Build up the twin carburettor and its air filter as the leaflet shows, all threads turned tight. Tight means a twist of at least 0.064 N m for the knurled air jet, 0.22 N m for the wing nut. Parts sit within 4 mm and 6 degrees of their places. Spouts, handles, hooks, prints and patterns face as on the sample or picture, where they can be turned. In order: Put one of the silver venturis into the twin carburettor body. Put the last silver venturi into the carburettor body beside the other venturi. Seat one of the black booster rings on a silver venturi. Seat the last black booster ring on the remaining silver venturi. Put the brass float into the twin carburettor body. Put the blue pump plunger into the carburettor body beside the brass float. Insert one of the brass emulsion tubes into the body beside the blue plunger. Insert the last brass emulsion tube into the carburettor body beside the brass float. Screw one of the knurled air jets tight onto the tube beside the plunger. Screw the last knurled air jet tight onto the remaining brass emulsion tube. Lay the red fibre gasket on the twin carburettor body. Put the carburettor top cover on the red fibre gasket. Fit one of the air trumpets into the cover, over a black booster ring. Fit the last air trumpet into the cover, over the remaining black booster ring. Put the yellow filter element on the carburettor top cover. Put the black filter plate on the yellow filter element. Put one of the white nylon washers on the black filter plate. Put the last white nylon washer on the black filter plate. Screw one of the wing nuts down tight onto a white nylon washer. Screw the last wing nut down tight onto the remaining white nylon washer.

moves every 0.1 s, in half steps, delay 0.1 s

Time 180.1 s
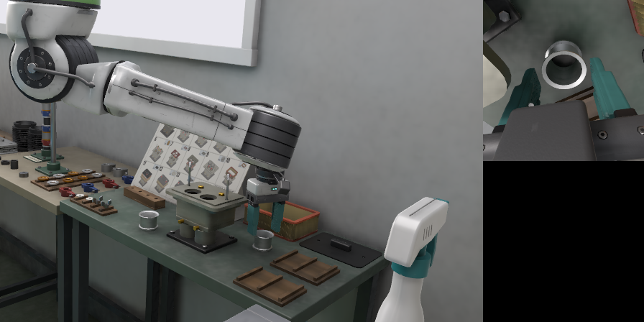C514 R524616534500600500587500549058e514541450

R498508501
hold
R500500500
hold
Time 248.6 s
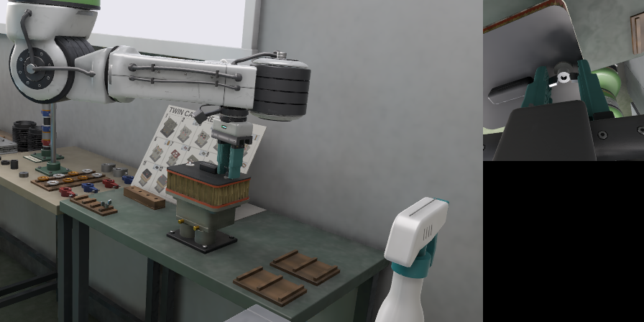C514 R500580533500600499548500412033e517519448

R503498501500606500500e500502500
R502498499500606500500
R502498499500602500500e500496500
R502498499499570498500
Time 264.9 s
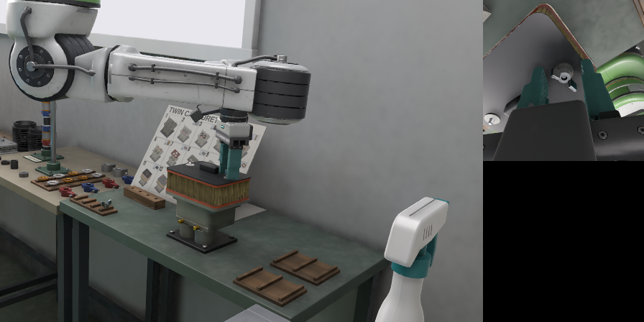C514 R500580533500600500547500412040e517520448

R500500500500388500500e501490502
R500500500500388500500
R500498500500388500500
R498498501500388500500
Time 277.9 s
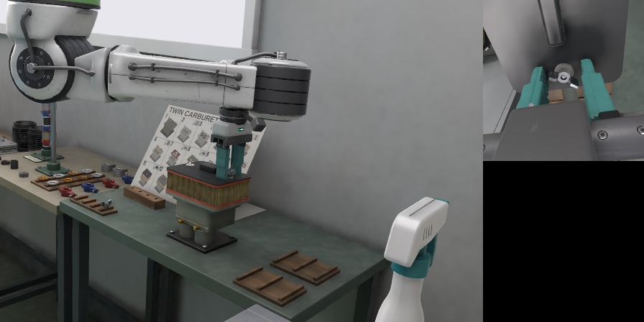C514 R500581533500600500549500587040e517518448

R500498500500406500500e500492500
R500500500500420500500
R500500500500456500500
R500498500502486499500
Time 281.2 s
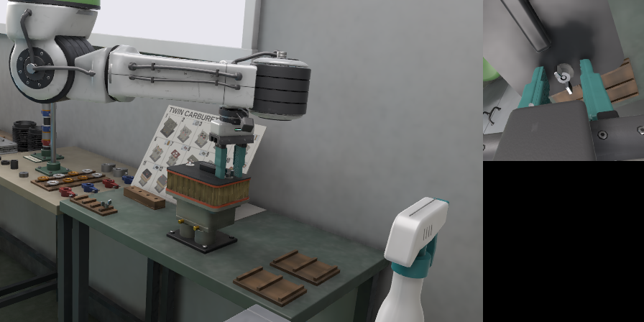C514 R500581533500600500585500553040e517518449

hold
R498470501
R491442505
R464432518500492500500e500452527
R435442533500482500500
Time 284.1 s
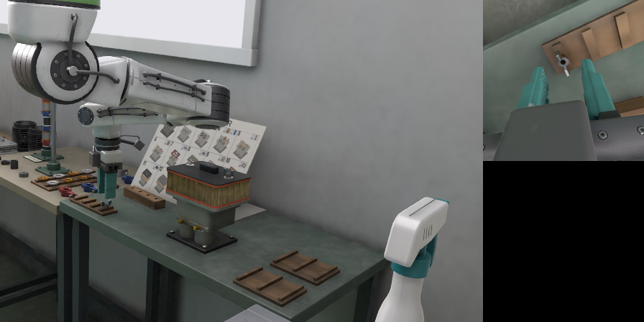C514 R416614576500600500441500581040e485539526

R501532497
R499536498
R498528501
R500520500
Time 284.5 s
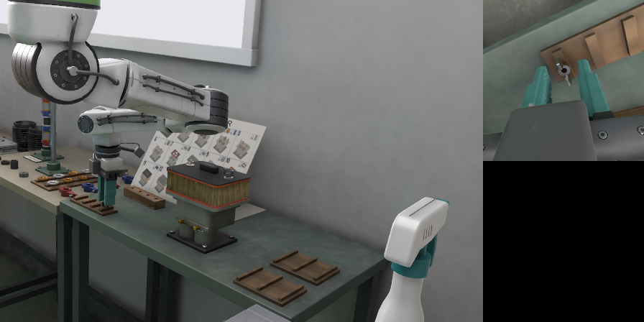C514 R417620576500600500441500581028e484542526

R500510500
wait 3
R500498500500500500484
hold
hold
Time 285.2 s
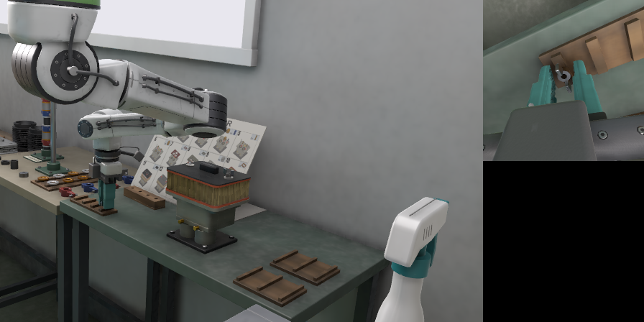C514 R417622576500600500441500581024e484544526

hold
hold
hold
R501486497
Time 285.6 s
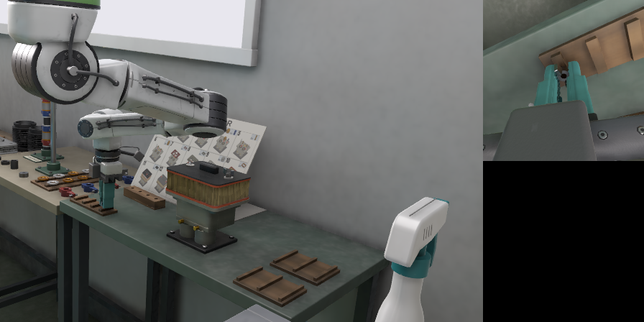C514 R417622576500600500441500581013e484544526

R505462496
R521440493500504500500
R541430485500514500500e540456475
R560428477500528500500
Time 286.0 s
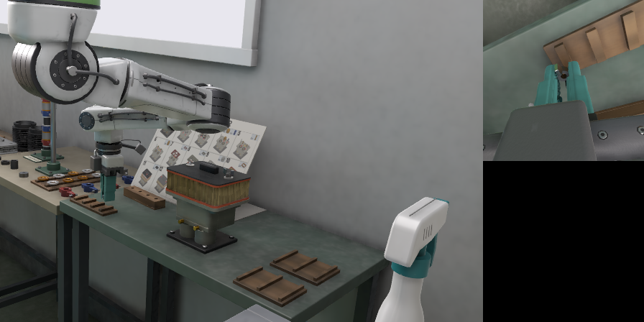C514 R418615575500600500442500581013e486540525

R569428474500544500500
R573432473498556501500
R573432473498564501500
R573432473497570499500e547462441
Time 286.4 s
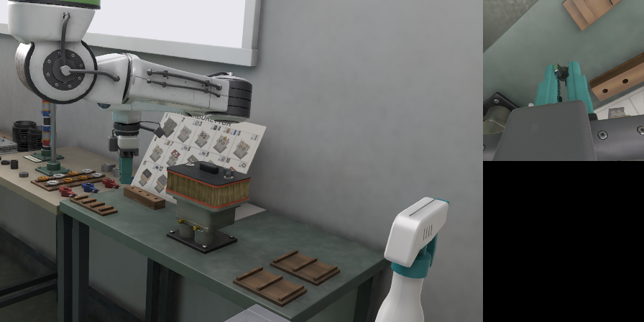C514 R432600570500600501468499595013e498532514

R573432473499574498500e542460441
R574432475500574500500e539462437
R574432475500572500500e533466439
R575436472498570501500e532462435
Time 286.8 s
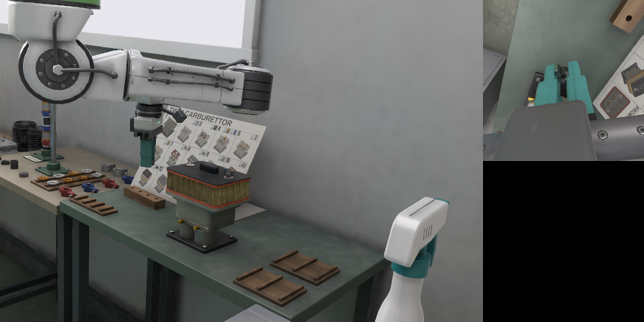C514 R450583564500600501526499596013e509523498

R577440472498566501500
R581454470498556501500
R585472469499542498500
R571500473499526498500
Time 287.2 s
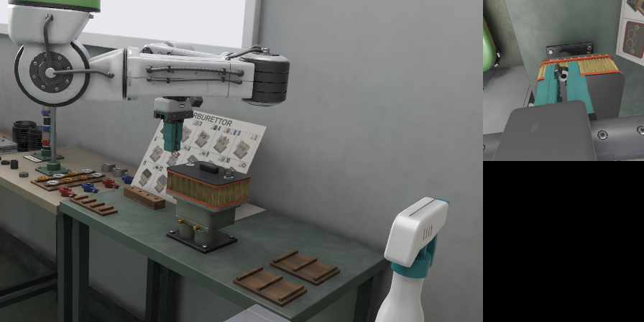C514 R466572557500600500565500576013e514517483

R545524484500512500500
R521532493
R506520498
R500506500
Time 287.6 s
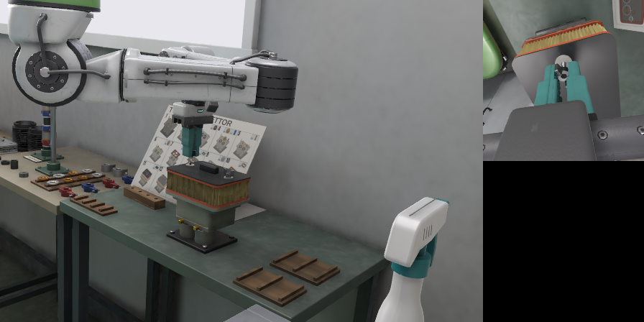C514 R475577554500600500572500570013e515521478

hold
hold
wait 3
R500504500500502500500
R499508498
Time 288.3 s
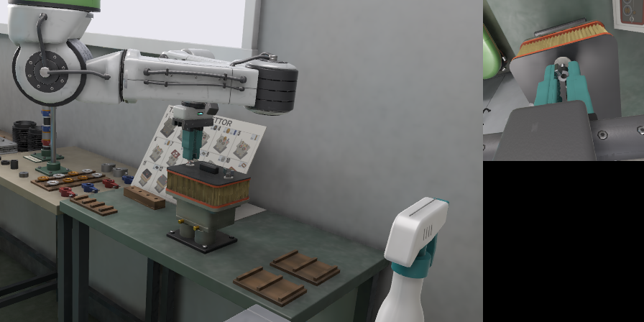C514 R475577554500600500572500570013e515521478

R499508498500502500500
R500508500
R498508501
R498508501
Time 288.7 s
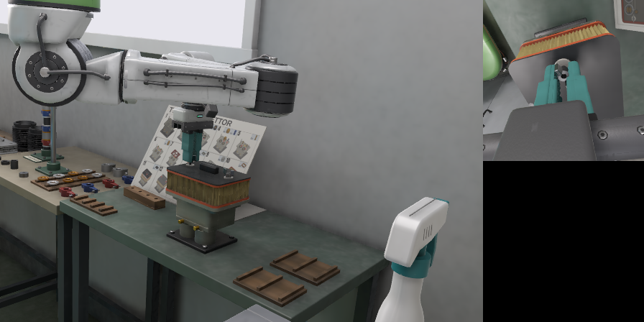C514 R475579554500600500572500569013e515522478

hold
R500500500
hold
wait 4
R500500500500540500500
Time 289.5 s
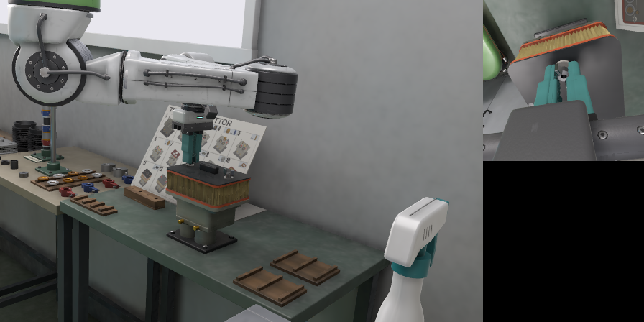C514 R475579554500600500572500569013e515522478

R501500502500580500500
R501500502500598500500e500504500
R501500502500600500500
R501500502500600500500
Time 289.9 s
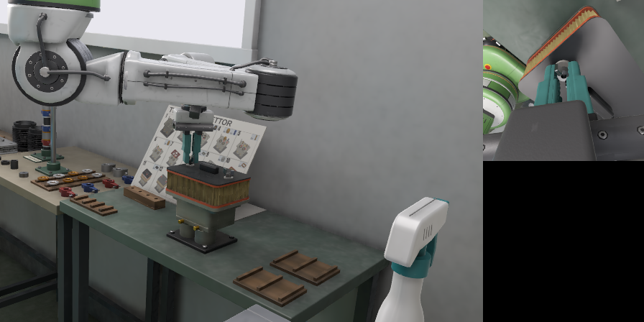C514 R475579554500600499598500521013e515523478

R501500502500600500500e500502500
R501500502501600497500
R501500502501600497500
R501500502500600500500e501500497
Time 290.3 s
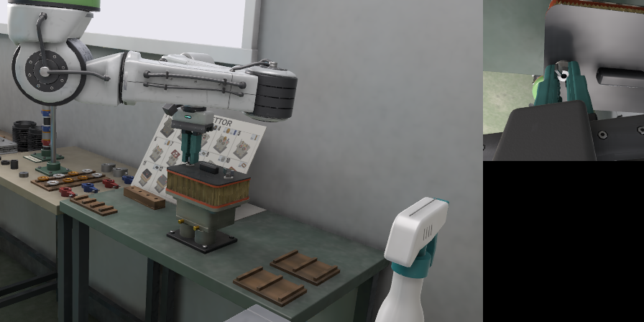C514 R475579554500600500587500451013e515524478

R501500502500600500500
R501500502500600500500
R503500501500598500500
R503500501500598500500e500498500
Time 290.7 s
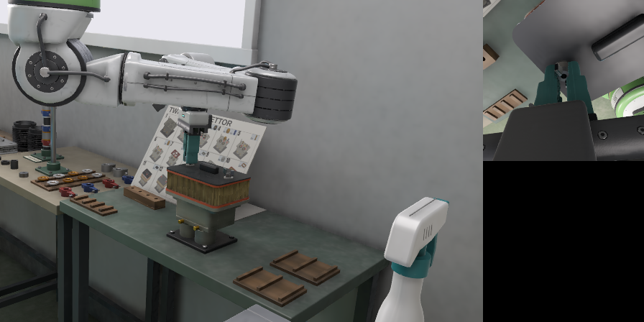C514 R475579554499600500533500406013e515525478

R503500501500594500500
R503500501501560497500
R502500499501524497500
hold
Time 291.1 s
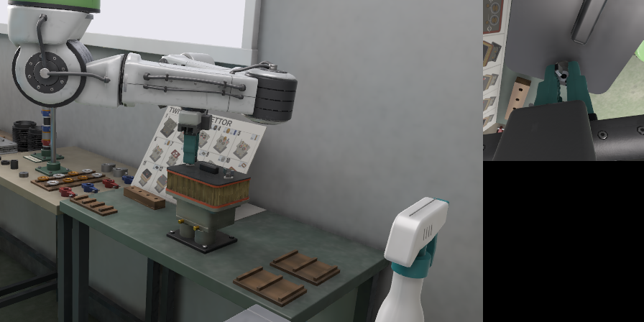C514 R475579554500600500481500402013e515525478

R502500499500500500500
hold
hold
R502500499500500500528
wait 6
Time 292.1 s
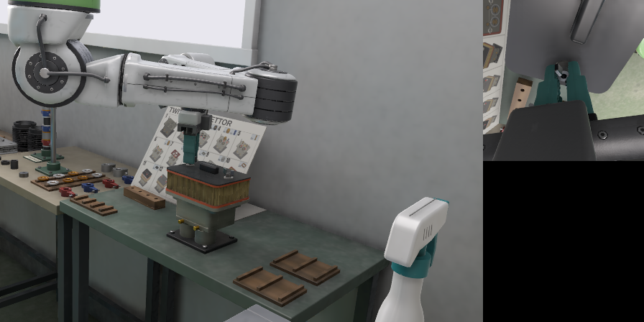C514 R475579554499600500480500402015e515525478

hold
hold
hold
hold
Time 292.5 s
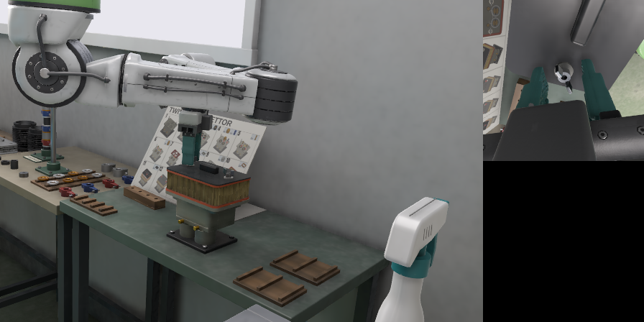C514 R475579554500600500480500402041e515525478

hold
R498498501500474500500
R500498500500430500500
R500500500500398500500e500496500
R500500500500388500500
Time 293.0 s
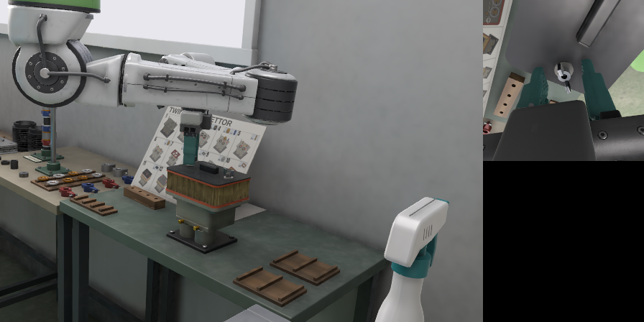C514 R475579554499600500512500401041e515525478

R500500500500386500500
R500500500500386500500e499494504
R500498500500386500500
R500498500500384500500e501492497
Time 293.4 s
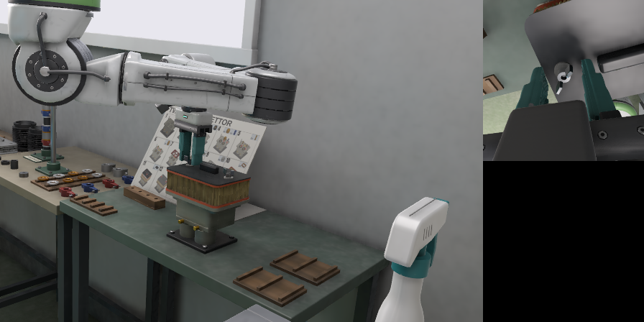C514 R475580554499600500575500434041e515524478

R500498500502384499500
R500500500502386499500
R497502499500386500500e500498500
R500498500499386498500
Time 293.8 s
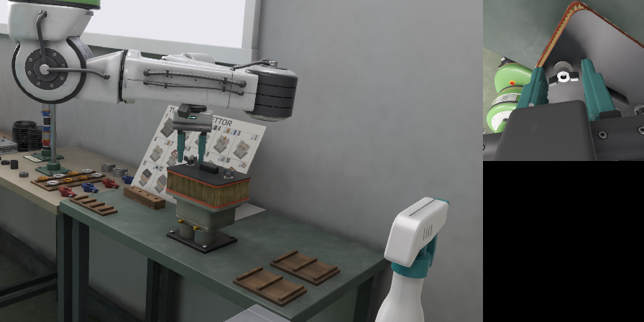C514 R475580554500600500599500511041e515524478

R500498500499386498500
R500500500500386500500
R500500500500386500500e502494499
R500500500500386500500
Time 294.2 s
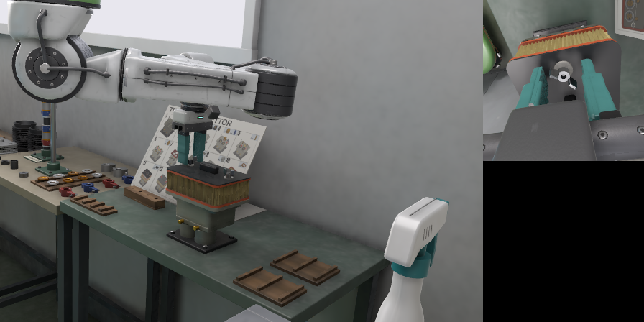C514 R475579554500600500550500587041e515523478

R500498500500384500500e501494497
R500496500500384500500
R500500500500386500500
R500502500500386500500e500494500
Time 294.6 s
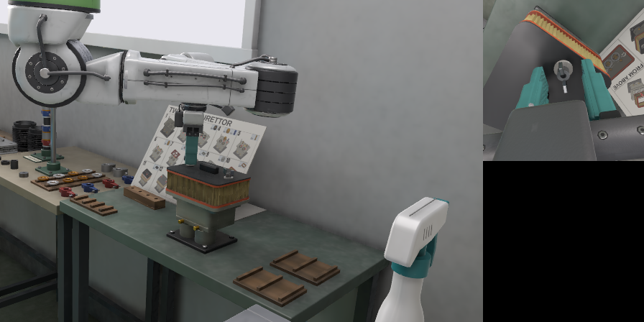C514 R475579554500600500479500598041e515522478

R500498500500386500500
R499498498500386500500
R500500500500386500500
R500500500500384500500e501494497
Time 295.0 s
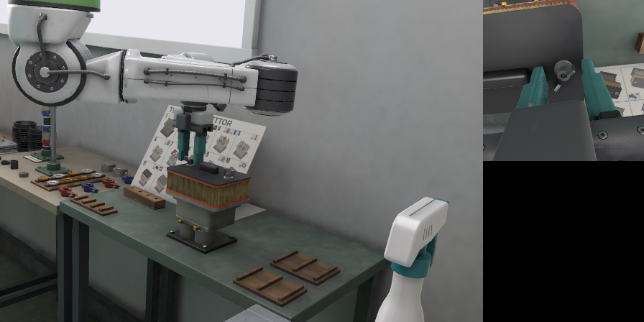C514 R475579554500600500414500551041e515521478

R500500500500410500500
R499498498500454500500
hold
hold
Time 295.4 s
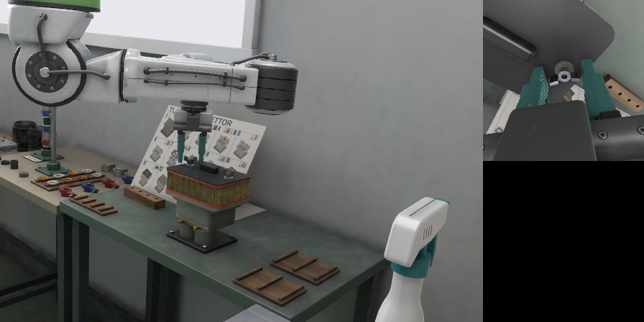C514 R475579554500600500400500491041e515521478

R500500500
hold
hold
R500500500500500500486
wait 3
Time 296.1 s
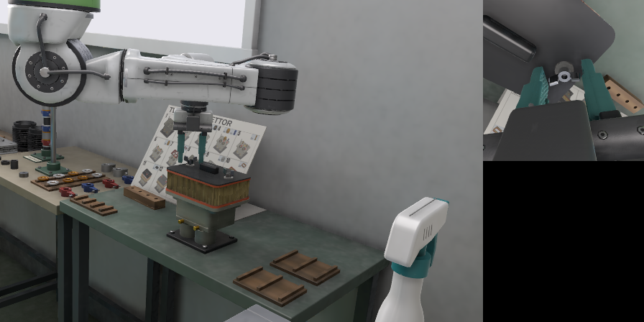C514 R475580554500600500400500491038e515521478

hold
hold
R500498500500524500500
R500498500500564500500
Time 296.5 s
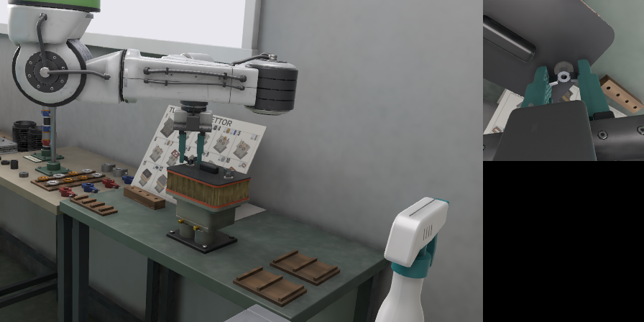C514 R475580554500600500400500492033e515521478

R500498500500594500490
R500498500500604500500e500500500
R500498500500606500500
R500498500500606500500
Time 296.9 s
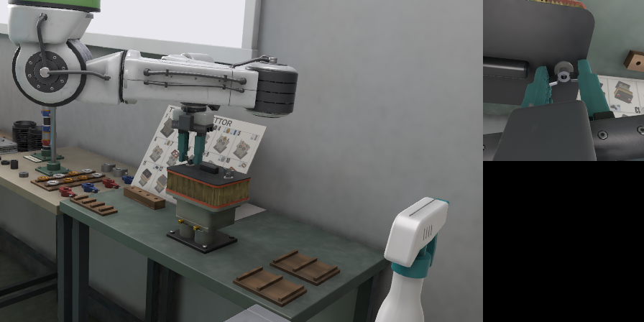C514 R475580554500600500412500547033e515522478

R500498500500606500500e500500500
R500498500499606498500
R500498500499606498500
R500498500500606500500e501500497
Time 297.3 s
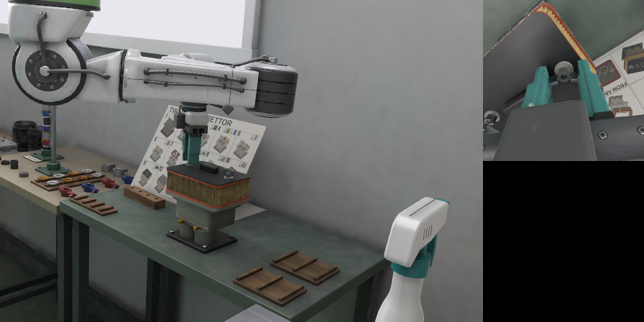C514 R475580554500600500479500598033e515523478

R500498500500606500500
R500498500500606500500
R500498500500606500500e500502500
R500498500500606500500
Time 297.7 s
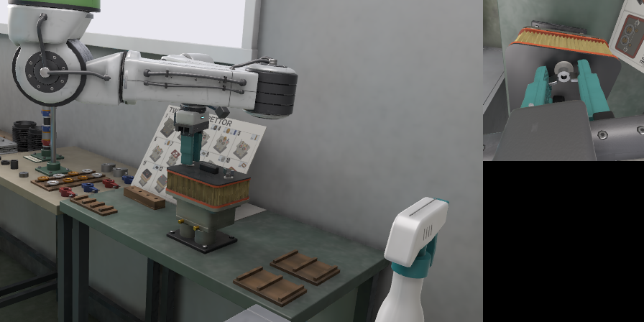C514 R475580554500600500545500589033e515523478

R500498500500606500500e501498497
R500498500500606500500
R500498500500606500500
R500498500500606500500e500502500
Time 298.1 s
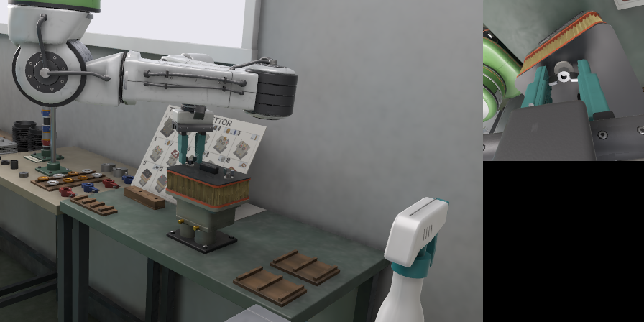C514 R475580554500600500594500533033e515523478

R500498500500606500500
R500498500500606500500
R500498500500606500500e500502500
R500498500500606500500
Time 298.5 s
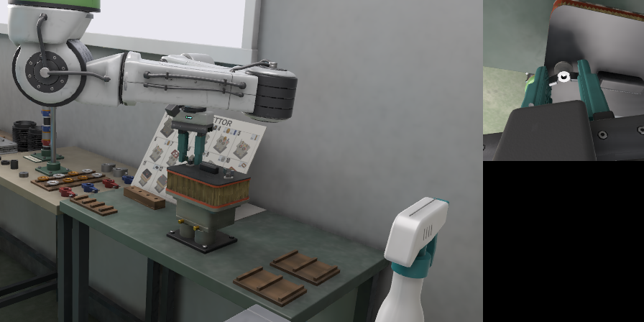C514 R475580554500600500591500458033e515524478

R500498500500606500500
R500498500500606500500e499502503
R500498500500606500500
R500498500500606500500
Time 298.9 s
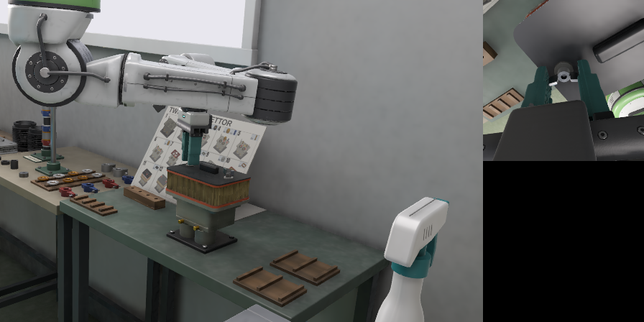C514 R475580554500600500536500407033e515525478

R500498500500582500500e499500503
R500498500500542500500
hold
hold
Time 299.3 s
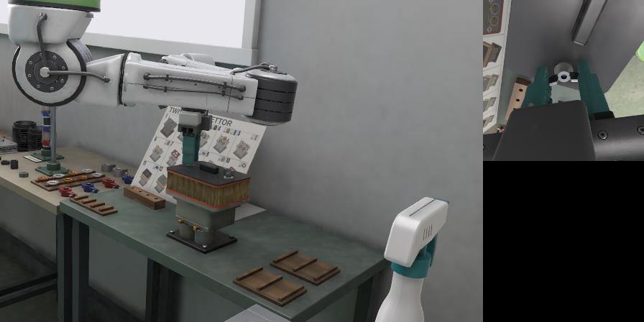C514 R475580554499600500480500402033e515525478

hold
R500498500500500500510
R500498500500500500507
hold
hold
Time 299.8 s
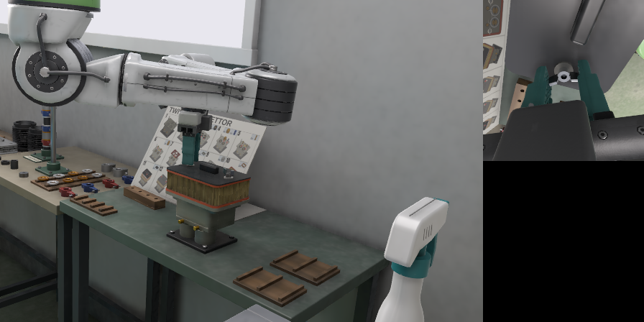C514 R475580554499600500480500402037e515525478

R500500500
hold
R500500500500476500500
R500500500500432500500
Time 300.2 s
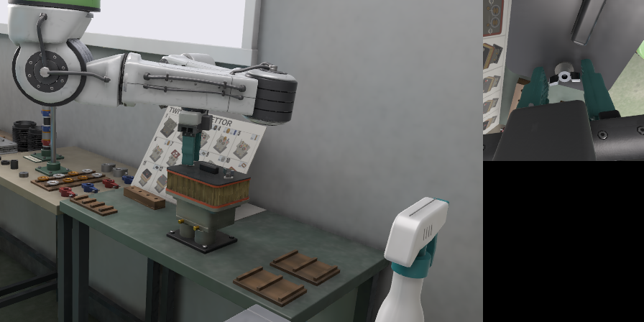C514 R475580554499600500481500402040e515525478

R500500500500400500500e501494497
R499500498500390500500
R499498498500390500500
R500500500500388500500e499494504
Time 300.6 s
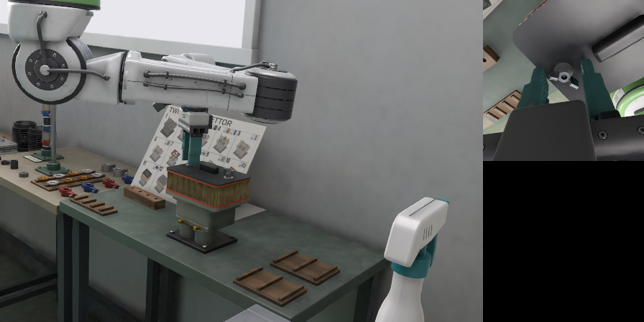C514 R475580554499600500558500418040e515525478

R500498500502388499500
R500498500500388500500
R500498500500390500500e500494500
R500500500500390500500
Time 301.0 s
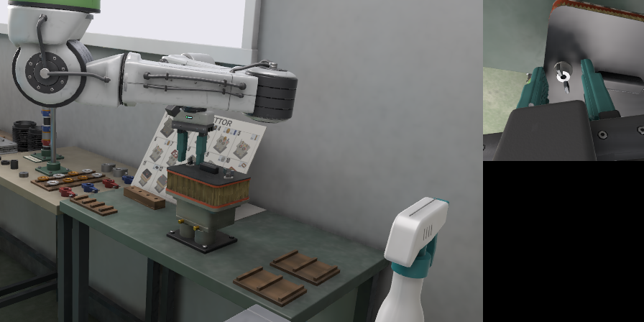C514 R475580554500600500597500476040e515524478

R500500500500388500500
R498500501500388500500e499494504
R498498501500388500500
R499498498500390500500
